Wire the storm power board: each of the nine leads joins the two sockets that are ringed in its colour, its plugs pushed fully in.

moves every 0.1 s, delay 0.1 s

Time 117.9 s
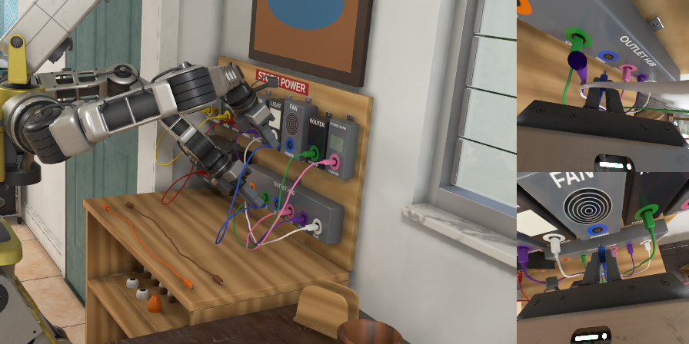C516 R517599675555577533551500414012e471554586 L512642682575567500545450426012e415573714

hold
hold
hold
hold
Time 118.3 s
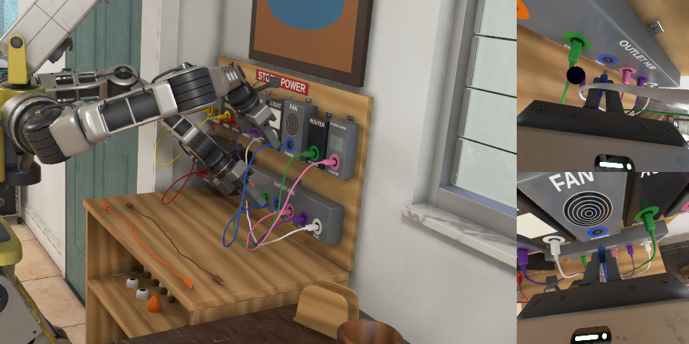C516 R517599675555577533551500414012e471554587 L513642682575567500544450426012e415574714

R500500500
hold
hold
hold
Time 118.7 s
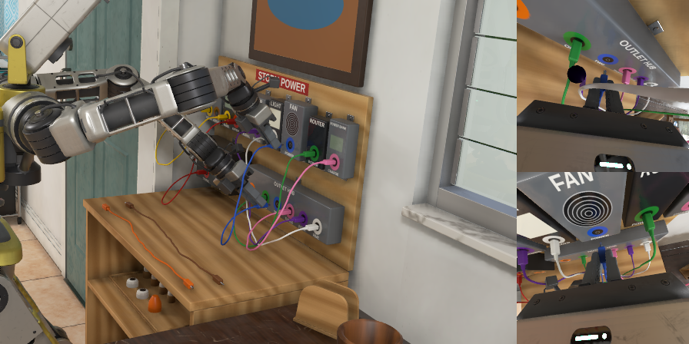C516 R517599675555577533551500414012e471554587 L513642682575567500545450426012e415574714

hold
R504501503500499500500 L505499502
R508501506 L509499503
R510501507 L511500504
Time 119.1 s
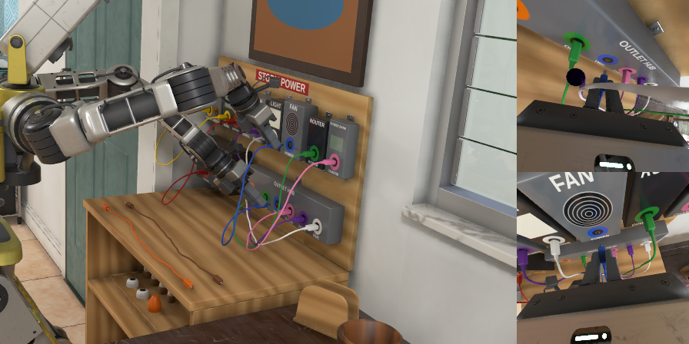C516 R518600675555577533551500414012e471554587 L514642683575567500545450426012e415574713

R510500507 L511500505500500499500e501509498
R510500506 L510499505e501512500
R510500505 L509500506501500499500e501510499
R510500505501500499500 L510500506e501509497
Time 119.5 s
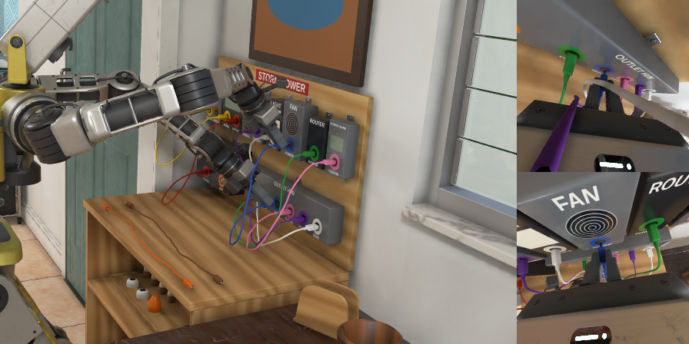C516 R522600678555577533552500414012e472555591 L518642685575566500544450426012e416578712

R512500507 L513499508
R514500508 L515499508
R515500508 L515499508
hold
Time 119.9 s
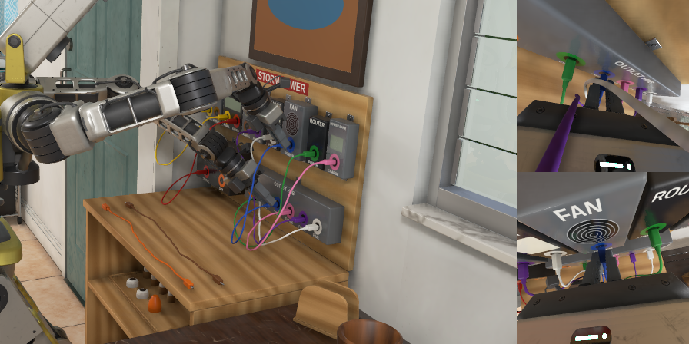C516 R524600679554578532551500414012e472556593 L520642686574567500545451425012e416581711

R513500507502500497500 L512499506500499497500
hold
hold
hold
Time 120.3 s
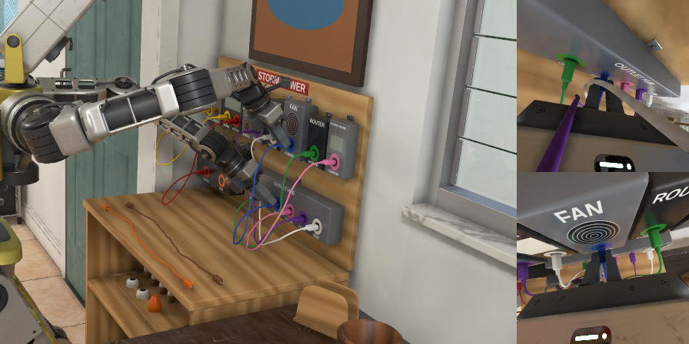C516 R524600679554578532552500414012e472556594 L520642686574567500545451425012e416582711

R510500506 L510499505
R508500504502500497513 L508499504500500497513
R505500503 L505499502
R502500501 L500500500
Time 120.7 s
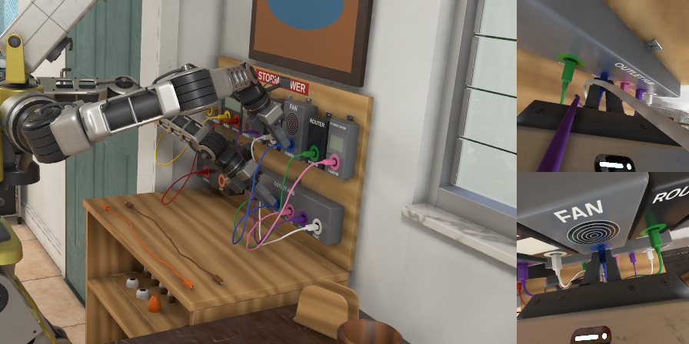C516 R524600679555577532552499414013e472556593 L520642686575566500544450425020e416581711

R493497497 L492498497
R491491494 L490493499501499500500
R487487492 L483489501
R481485489 L474487502500500500500
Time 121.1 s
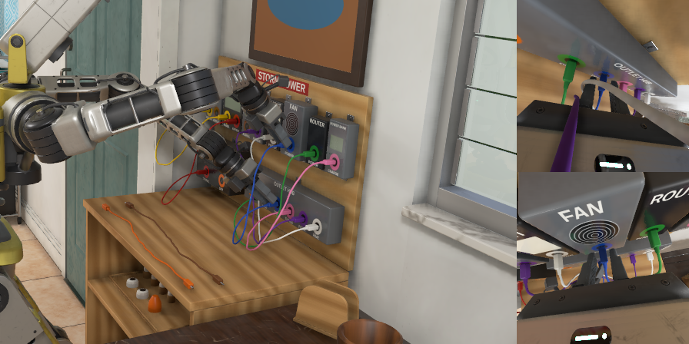C516 R523598679556576533552500414025e472555591 L518640686576565501544450425025e416578713

R471487484e492488478 L461489504
R463492480e491489473 L451493504
R460495477500500501500e491492471 L446495505
R461497477500501501500 L445496505500500501500
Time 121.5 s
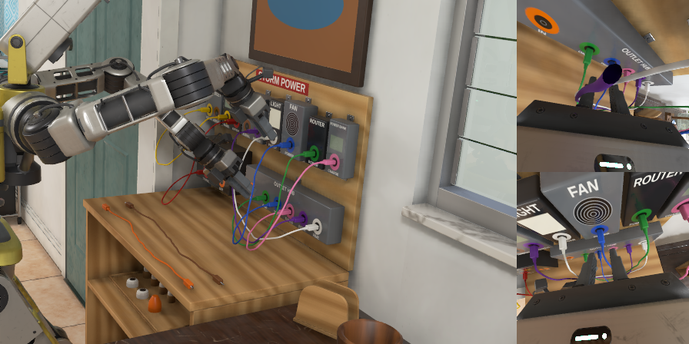C516 R512593672556575534552500414025e469551582 L503636687576565501544450425025e408570725

R468504478500505501500 L445497503
R476512479500509500500 L445497500e478490522
R484519480500513500500 L446502493500498502500
R487521482499516501500 L444510489499495505500
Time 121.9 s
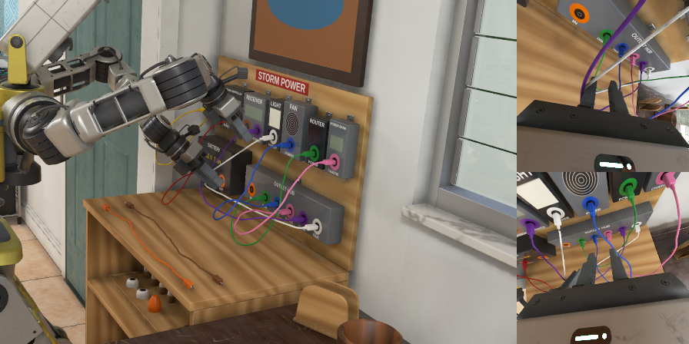C516 R498595662558576530546500411025e467549573 L482631687577563500542450424021e398564737

R487521483499517501500 L443518497499490508500
R499489508500494498500 L498500504500500500500 B500500500
hold
L489504501499498502497
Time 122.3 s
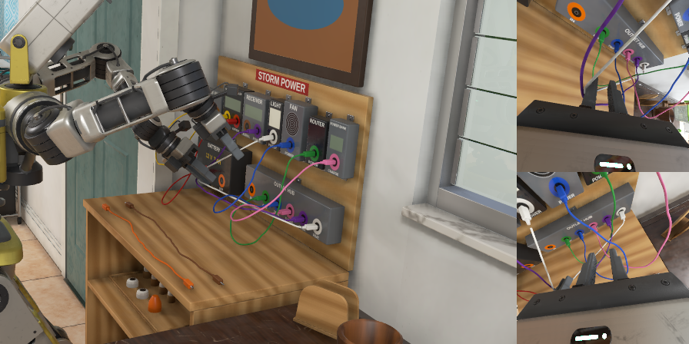C516 R496600657561576523535500406025e467550573 L481627685580560500538450423021e397562737

hold
hold
hold
hold
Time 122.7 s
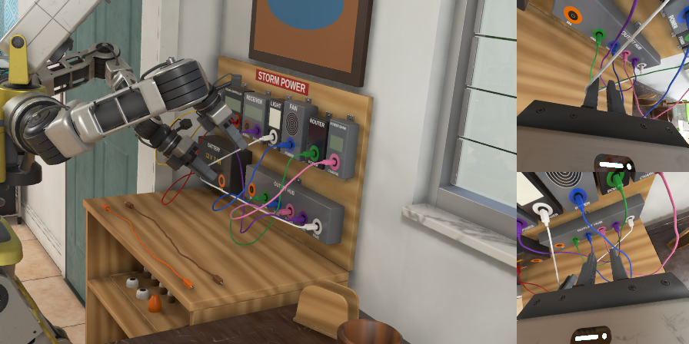C516 R497597659560575527540500408025e467550573 L480627685580560500538449423015e397562737

hold
hold
L489507501499498502500
hold
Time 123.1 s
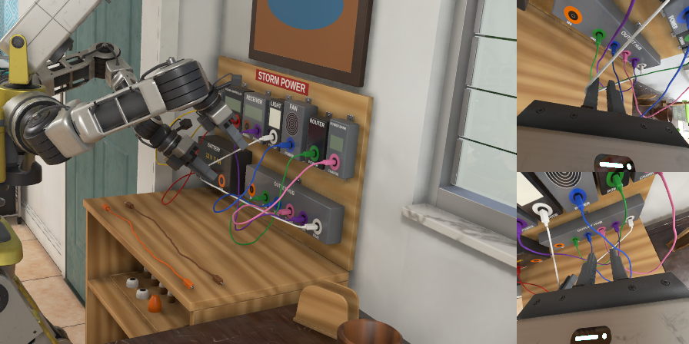C516 R497597659560575527540500408025e467550573 L480627685580560500538449423015e397562737

hold
hold
R498499501500500500500
hold
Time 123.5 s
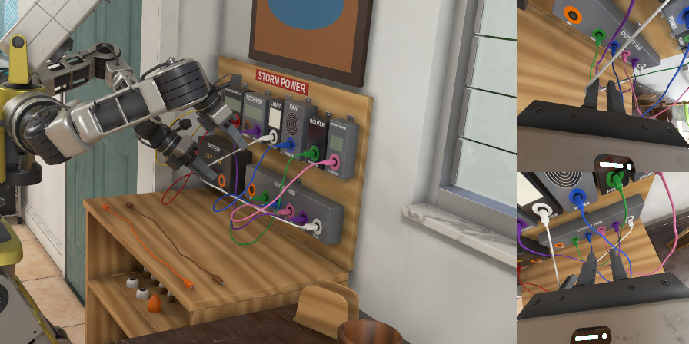C516 R497597659560575527540500408025e467550573 L480627685580559500538449423015e397563737

hold
hold
hold
hold
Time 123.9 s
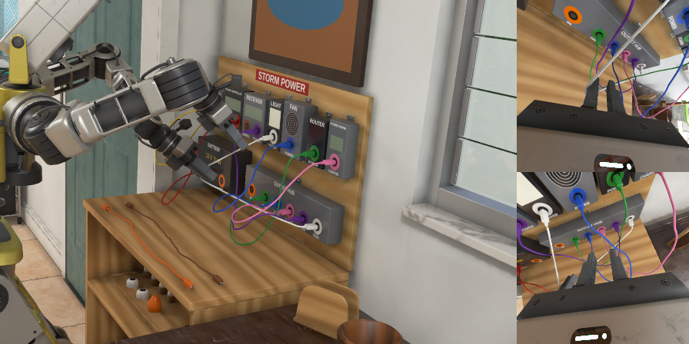C516 R497597659560575527540501408025e467550573 L480627685580559500538449423015e397563737

R498500496 L494507501
R498500490 L498507501
R497500481 L505506500
R496501475 L512505499
R496503471 L516502498
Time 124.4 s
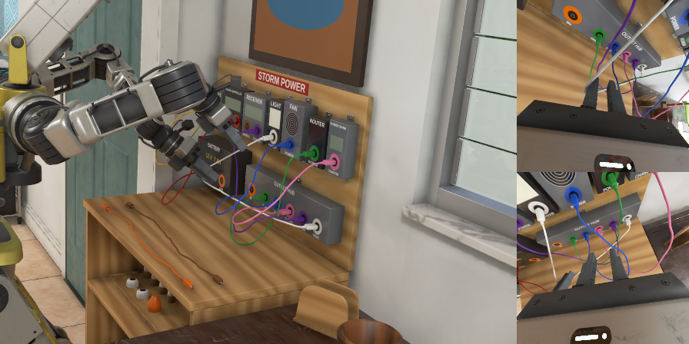C516 R496598655560575527540500408025e466551568 L482628685580560500539449423017e398563736

R497504470 L516498497500499501497
R496505470 L508492495
R494506470e487513470 L498486494
R493507470 L490483493
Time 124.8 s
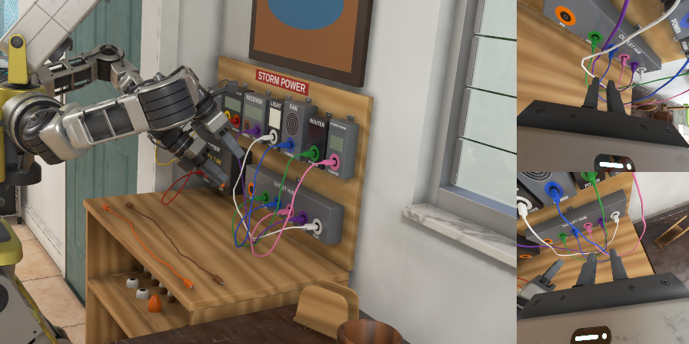C516 R495599642560575527540501408025e463557555 L488627684579562501541449424015e401563733

R494507473 L488482492
R496506479 L488482492e494483498
R497504487 L488483493
R498502494 L491487495
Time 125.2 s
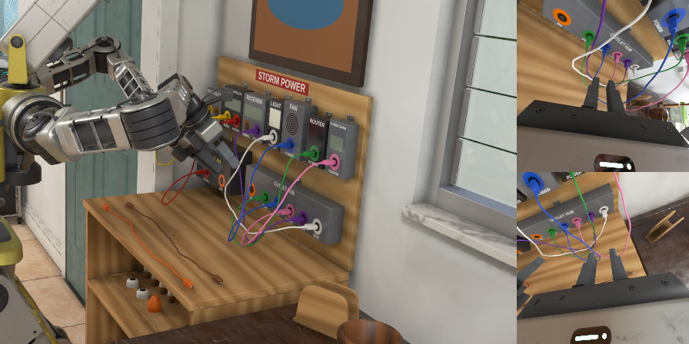C516 R493602631561575527540500408025e457564544 L483619680579561501541449424015e399557732

L494491497
hold
L499499499
hold
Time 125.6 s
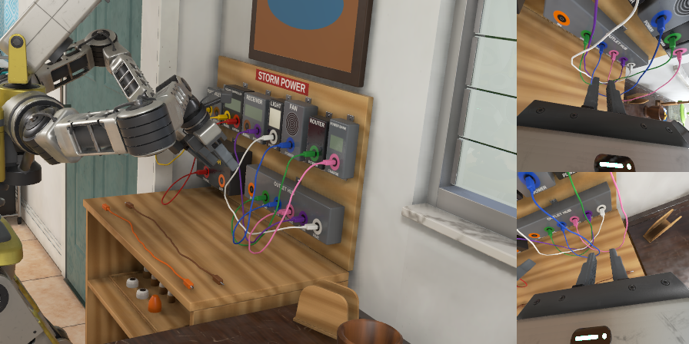C516 R493602629561575527540500408025e457565543 L480615679579561501541450424015e398553732

hold
hold
hold
hold
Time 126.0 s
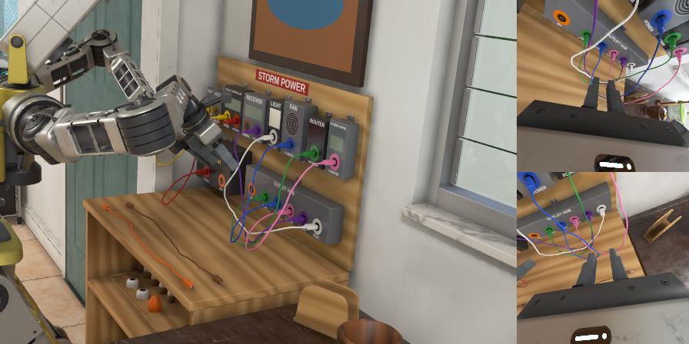C516 R493602629561575526540500408025e457565543 L480615678579561501541450424015e398553732

hold
hold
hold
hold
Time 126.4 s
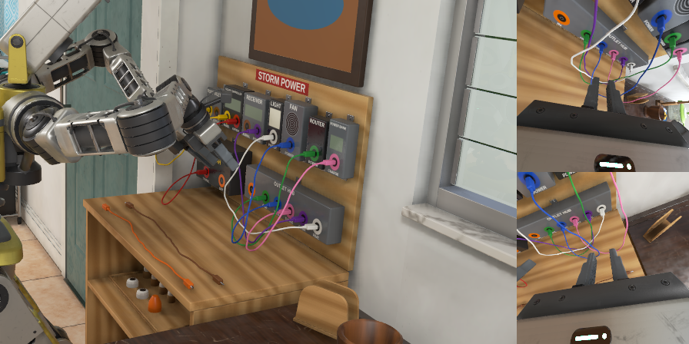C516 R493602629561575526540500408025e457565543 L480615678579562501541450424015e398553732

hold
hold
hold
hold
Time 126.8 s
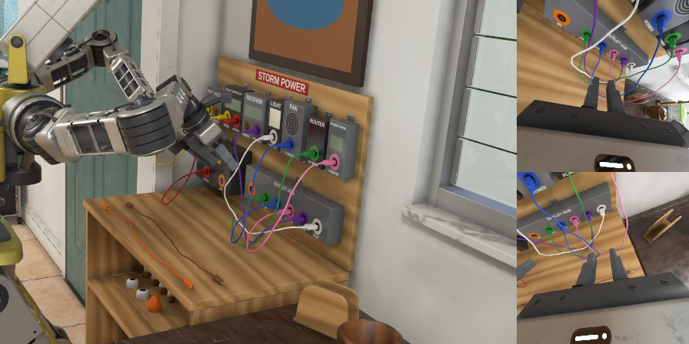C516 R493602629560575526540500408025e457565543 L480615678579562501541450424015e398553732

R505509499500499500505 L505496503501500501510
R510521498500498501500 L510491506502500502500
R516535496500496501500 L516486509503500503500
R519544496500495501500 L520482512505499504500
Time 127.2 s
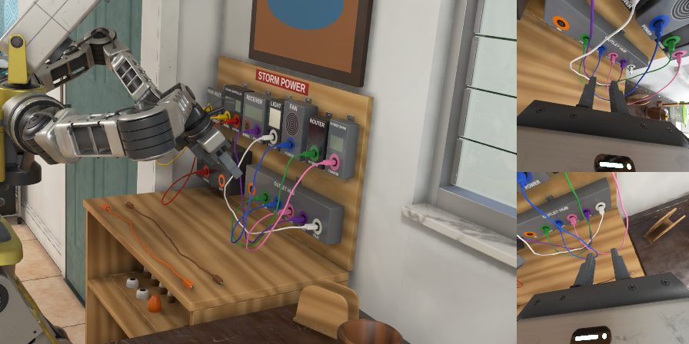C516 R496608629559576528542501409030e457567542 L483613680578563502542452423025e397552731

R521549495499494501500 L522480514505499505500
R522549496499494500500 L523479515505500505500
R525543500500495500500 L523480515505500505500
R530534505500496501500 L523480514506499505500
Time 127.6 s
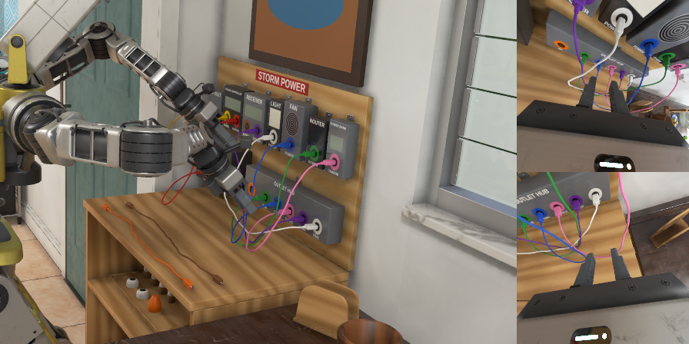C516 R505629627556577532549500413030e457574540 L492604687573568508545461420025e398548727

R538520514e520503523 L522480514506499505500
R544507522e524500531 L522480515506500505500
R546501527e525495538 L523484515505500504500
R547498528e523492541 L522489513503500503500
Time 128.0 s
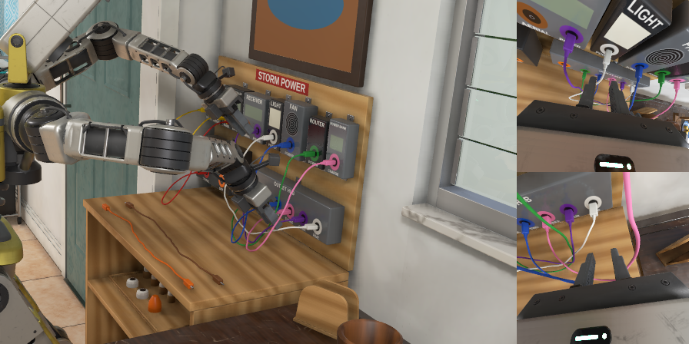C516 R521636635554577533552500414030e464575550 L502596693567573514549471418025e402547721

R542498524 L518495510
R533498519 L512498508
R520498513 L507500505
R510498506500500499500 L504500503
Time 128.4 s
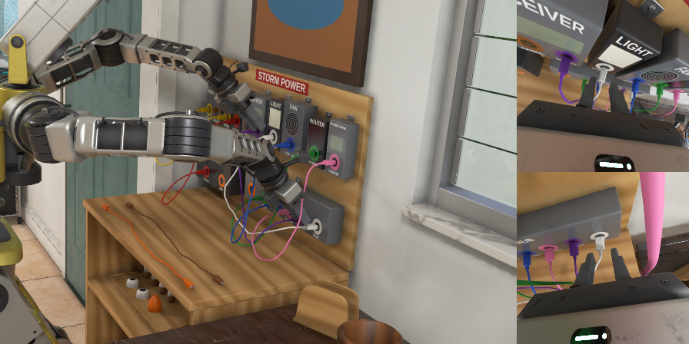C516 R537636644554577533551500414030e472573565 L508594697565574515550473417025e406551718

R504499502
hold
hold
hold
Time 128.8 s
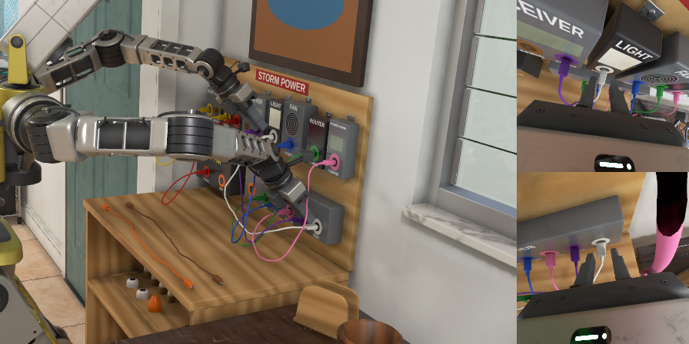C516 R539636645555577533552500414030e473573568 L509594698565574515550473417025e406551717

hold
hold
hold
hold
